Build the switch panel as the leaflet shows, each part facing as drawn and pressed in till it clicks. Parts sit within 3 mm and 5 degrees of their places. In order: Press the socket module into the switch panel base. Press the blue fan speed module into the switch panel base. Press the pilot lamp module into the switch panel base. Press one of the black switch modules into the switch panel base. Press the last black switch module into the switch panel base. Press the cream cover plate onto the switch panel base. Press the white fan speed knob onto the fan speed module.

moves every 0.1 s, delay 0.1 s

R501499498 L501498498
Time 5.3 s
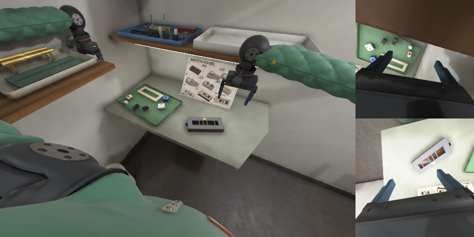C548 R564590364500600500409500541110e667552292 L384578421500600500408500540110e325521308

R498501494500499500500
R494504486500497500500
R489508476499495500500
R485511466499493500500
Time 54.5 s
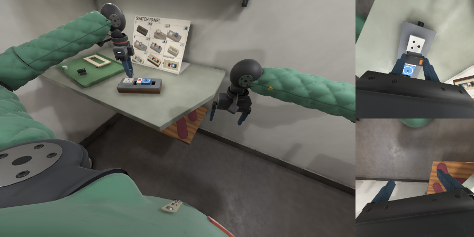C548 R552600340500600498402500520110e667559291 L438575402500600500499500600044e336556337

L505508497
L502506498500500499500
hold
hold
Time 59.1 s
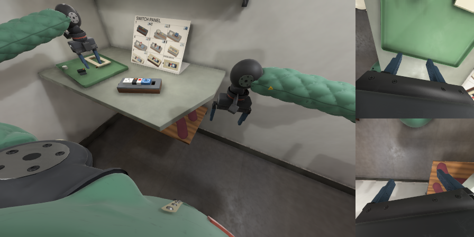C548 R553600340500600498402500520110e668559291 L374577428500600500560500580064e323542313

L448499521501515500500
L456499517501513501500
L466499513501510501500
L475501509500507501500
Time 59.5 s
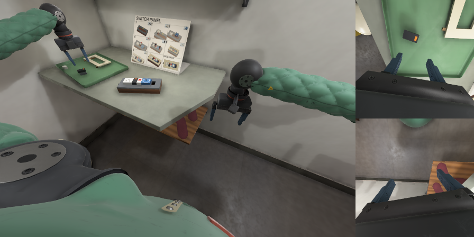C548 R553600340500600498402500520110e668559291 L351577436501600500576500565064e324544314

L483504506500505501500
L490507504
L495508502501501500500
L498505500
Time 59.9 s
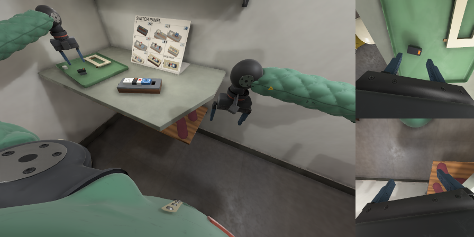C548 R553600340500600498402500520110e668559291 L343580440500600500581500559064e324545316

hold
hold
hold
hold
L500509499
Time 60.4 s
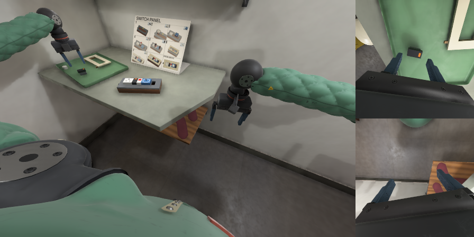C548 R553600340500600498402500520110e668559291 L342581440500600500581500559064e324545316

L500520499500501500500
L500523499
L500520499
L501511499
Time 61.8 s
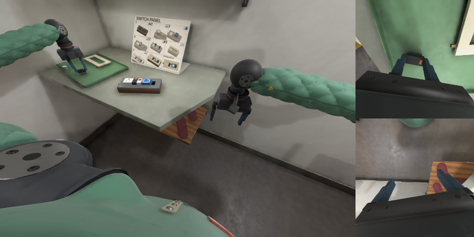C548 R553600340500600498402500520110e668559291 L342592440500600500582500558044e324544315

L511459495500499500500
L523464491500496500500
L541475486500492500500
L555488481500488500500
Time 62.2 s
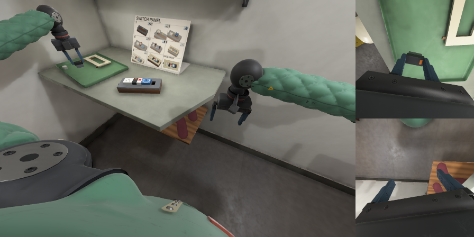C548 R553600340500600498402500520110e668559291 L347577439500600500580500560044e324544316

L562495479500486500500
L563498478500486500500
L564499478500486499500
L564499478500486499500
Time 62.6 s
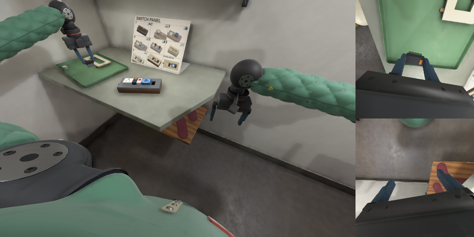C548 R553600340500600498402500520110e668559291 L371575431499600501567500574044e324544316

L563499478499487499500
L563499478499487500500
L563498479500486500500
L563498479500486499500
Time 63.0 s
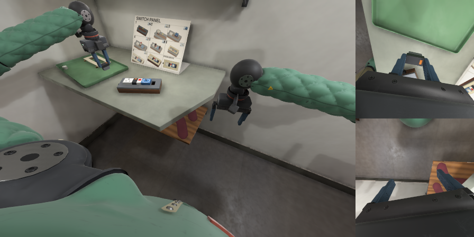C548 R553600340500600498402500520110e667559291 L398575422499600500551500586044e327548322

L564499478500487499500e519517533
L565499477500487499500e523517536
L565498478500486500500e528519540
L563498479499486500500e529520540
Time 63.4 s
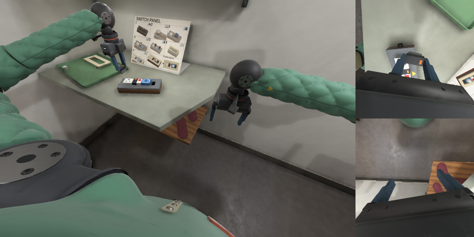C548 R552600340500600498402500520110e667559291 L425575414500600501533499594044e334554334

L562499479499487499500e532520540
L556499480500488499500e533518537
L548498483500489500500
L541499485500491500500e526508527
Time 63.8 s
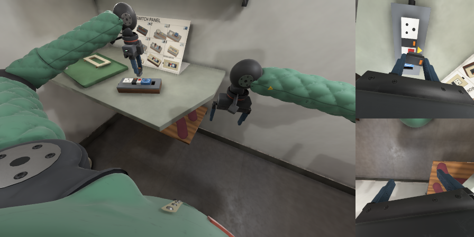C548 R552600339500600498402500520110e667559291 L450575405500600500514500599044e345561349

L530501489500493500500e519500519
L519503492500496500500e512499512
L512506495500498499500
L507509497
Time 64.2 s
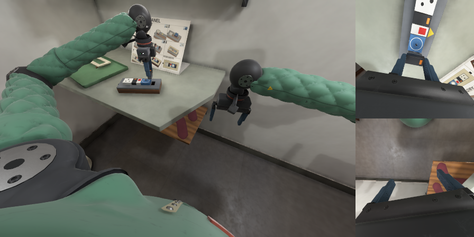C548 R552600339500600498402500520110e667559291 L463576401499600500504500600044e353562357

hold
L501501499
hold
hold
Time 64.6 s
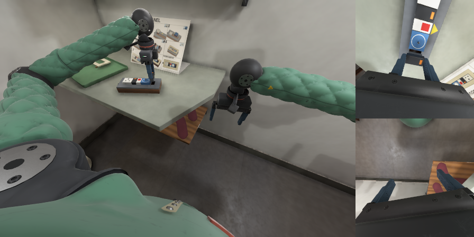C548 R552599339500600498402500520110e667559291 L465578401500600500503500600044e354562357

hold
L499503499
L499508500
L500510500
L500509499
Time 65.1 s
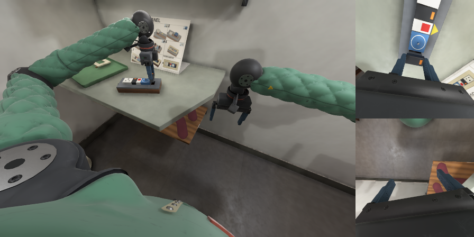C548 R552599339500600498402500520110e667559291 L465580401500600500503500600044e353563357

L500508499
L500507499
L501507499
L501508499
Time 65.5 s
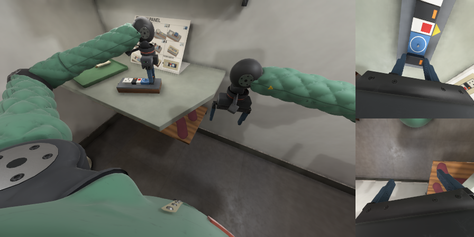C548 R552599339500600498402500520110e667559291 L465585401500600500503500600044e352564356

L500511498
L500512498
L500513499
L500516499
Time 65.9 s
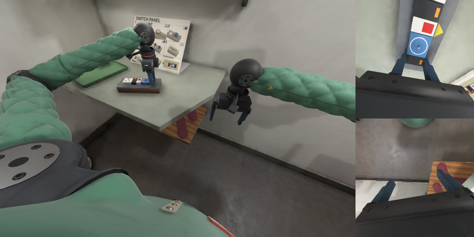C548 R552599340500600498402500520110e667559292 L465588401500600500503500600044e352565356

L500517499
L500516499
L500509499
L500501499
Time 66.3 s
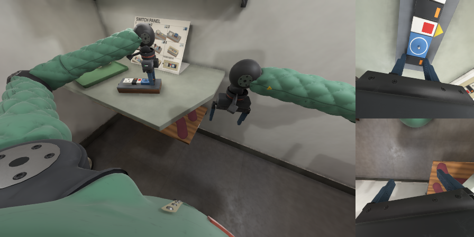C548 R552600340500600498402500520110e666559293 L465588402500600501503499600044e351565356

L500500499
hold
hold
hold
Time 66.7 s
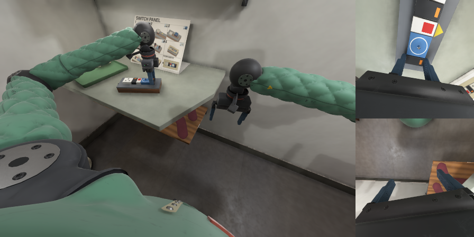C548 R552599340500600498402500520110e667559292 L465588401500600500503500600044e352565356

L500498498500500500500
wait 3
L501498499500500500520
hold
hold
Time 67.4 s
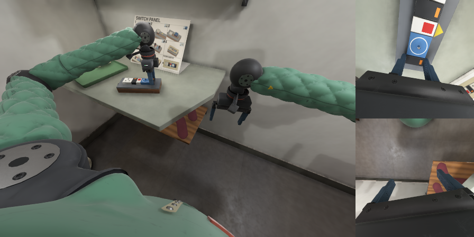C548 R552599339500600498402500520110e667559291 L465588401500600501503499600044e352565355

hold
L500497499
L499486499
L496471501500501501540
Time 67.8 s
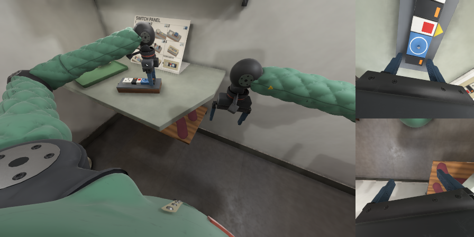C548 R552599339500600498402500520110e667559291 L465588401500600500503500600064e352565355

L484470510500503501540
L468480522500505500525
L454489532500506500500
L449495536500507500500
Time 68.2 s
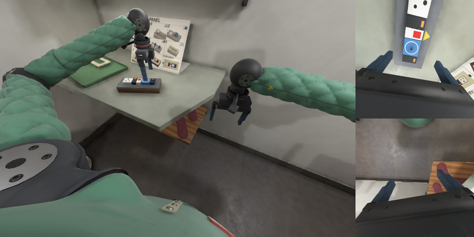C548 R552599339500600498402500520110e666559291 L458578406500600500507500600110e350562354

L447498537500508500500
L447498537500508500500
L447498537501508501500
L447498538501508501500
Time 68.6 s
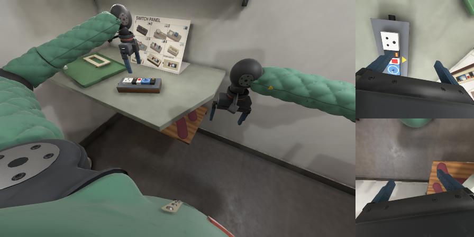C548 R552599339500600498402500520110e667559291 L436577422501600499518501598110e342559345

L447498537501508500500
L448499537501508500500e498497498
L447499538501508501500e502497503
L446498538501507501500
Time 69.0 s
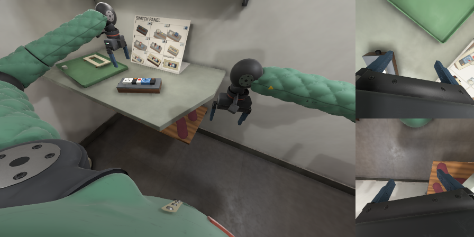C548 R552599339500600498402500520110e667559291 L413577438501600500530500595110e339557341

L448498537500507501500
L448498537500508501500
L449498537501508500500
L448498537501508500500
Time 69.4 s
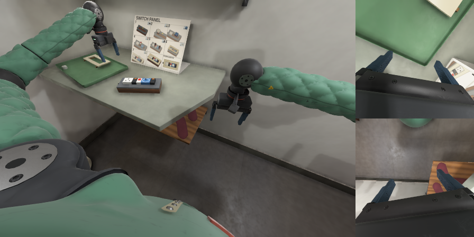C548 R552599339500600498402500520110e667559291 L390577454500600499541501591110e341557343

L448498537501508501500
L448498538501508501500
L451498537501507501500e528496531
L453498535501507501500
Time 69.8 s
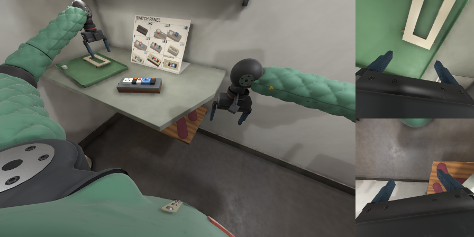C548 R552599339500600498402500520110e667559291 L367577470501600499551500586110e347558351

L460498529501506501500
L468499523501505501500
L477500518501504502500
L484502512501503502500
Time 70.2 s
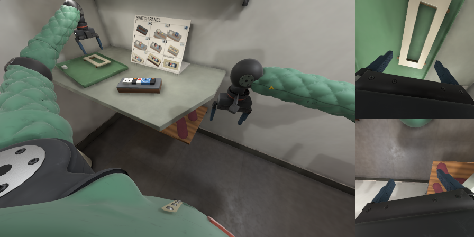C548 R553599339500600498402500520110e667559290 L349577483501600499558500581110e357554361

L491505507501502501500
L495507504
L499506502
hold
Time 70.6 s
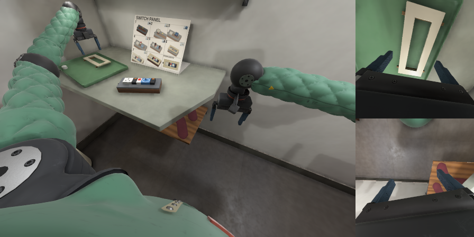C548 R552599339500600498402500520110e667559290 L343580487500600500561500579110e362553365

hold
hold
hold
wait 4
L501497497
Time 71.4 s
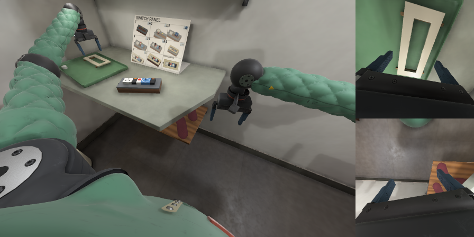C548 R552599339500600498402500520110e667559290 L343581488500600500561500579110e362553365

hold
hold
hold
L498508502
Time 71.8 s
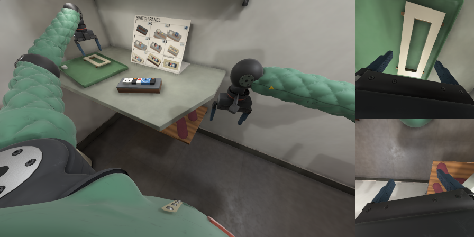C548 R552599339500600498402500520110e667559290 L343581487500600500561500579110e362553365

L495518505500500501500
L495522504
L498519501
L499517498
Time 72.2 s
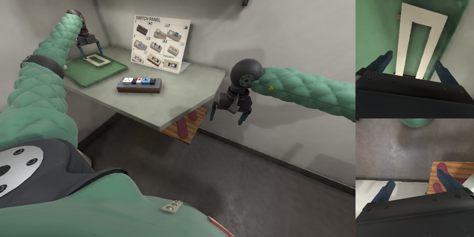C548 R552599339500600498402500520110e667559290 L341588489499600500561501579110e364555366

L500515498
L500508498
L501502498
hold
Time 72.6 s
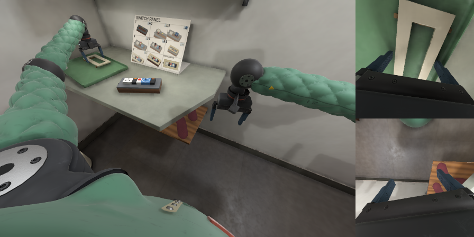C548 R552599339500600498402500520110e668559290 L341594489499600500561501579110e363558366

L501497498500500500479
hold
hold
hold
hold
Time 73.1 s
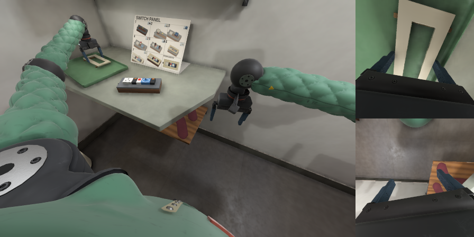C548 R552599339500600498402500520110e667559290 L341594489499600500561501579099e363558366

hold
L501480498
L502463497
L508457492
L516461485500498500500
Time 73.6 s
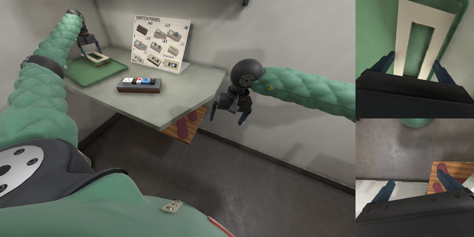C548 R553599339500600498402500520110e668559290 L342585489499600500561501579099e364555366

L528475474500495500500e480502484
L538488465500493500500
L546496457500492499500
L552498455500491498500
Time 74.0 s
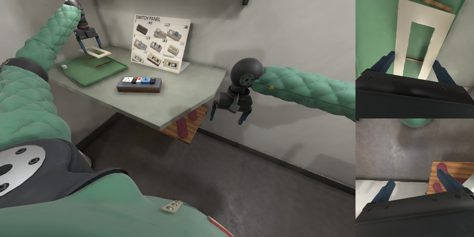C548 R552599339500600498402500520110e667558291 L354576478498600500555501584099e354555357

L554498453499490499500
L554498453499491499500
L553499453499491499500e484497480
L553499453500491498500
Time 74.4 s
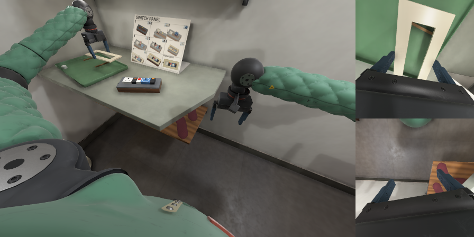C548 R553599339500600498402500520110e668558291 L377576459498600500543500590099e342556344

L554499453500491498500
L555499453499491499500
L553499454499491499500
L553499454500490499500
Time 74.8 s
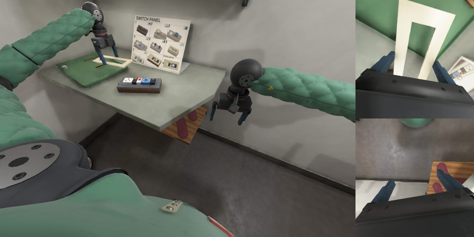C548 R552599339500600498402500520110e667559291 L399577440499600500531500595099e336555337

L554498453500490499500
L554498452499491499500
L552498454499492499500
L551499455499491499500
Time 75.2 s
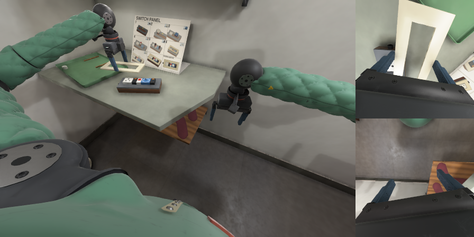C548 R552599340500600498402500520110e667559291 L421577421500600501518499598099e334554335

L547499459499492500500e510504515
L540499466500493500500e511504515
L530500474500495499500
L521503481499496499500
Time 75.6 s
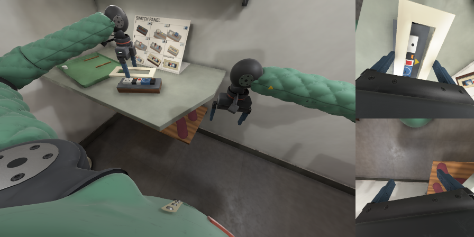C548 R552599340500600498402500520110e667559291 L439577406499600501506499600099e337555339

L514506488
L508509493500499500500
L504507496
hold
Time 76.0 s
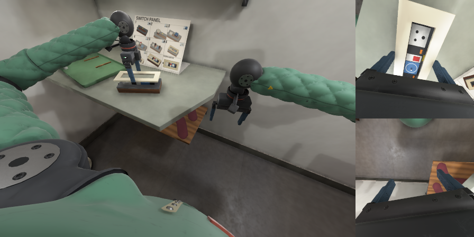C548 R552600340500600498402500520110e667559291 L444581402500600500504500600099e338557341

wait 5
L500498499
hold
hold
L500498499
hold
hold
hold
L499500500495500498500
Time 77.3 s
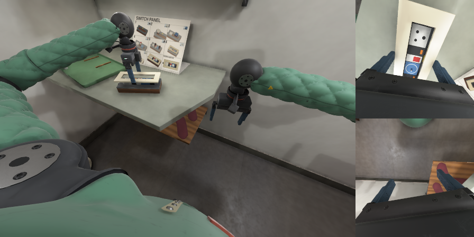C548 R552599340500600498402500520110e667559291 L444581402500600500504500600099e338557341

L498503501490500497500
L498505501490499497500
L499505500494500498500
L501503499
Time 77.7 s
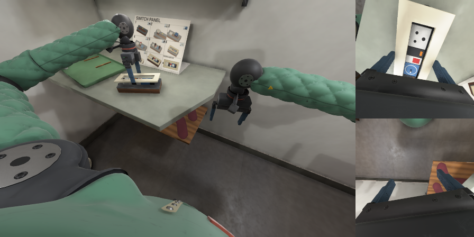C548 R552600340500600498402500520110e667559291 L443583402503599490503510599099e339558341

L503500498500500500500
L504499498
L503499499500500501500
L502500499500500503500
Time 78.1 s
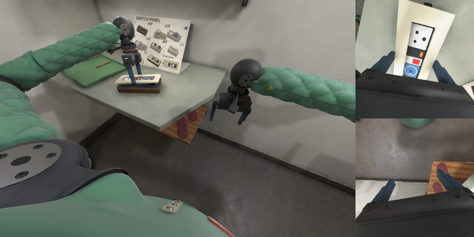C548 R552599339500600498402500520110e667559291 L444584402504599488503512599099e339558342

L501500499500500504500
L500499496500500503500
L500499495501500501500
L500499495502500500500
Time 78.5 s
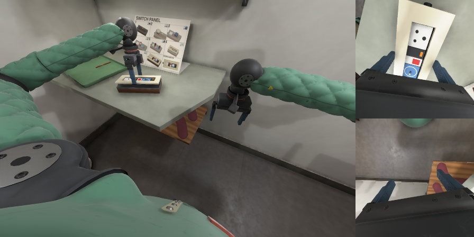C548 R552600339500600498402500520110e667559291 L444585402500599487503513599099e341559343

L500500497503500500500
L500503498507500500500
L500506499510500499500
L499509499508500499500
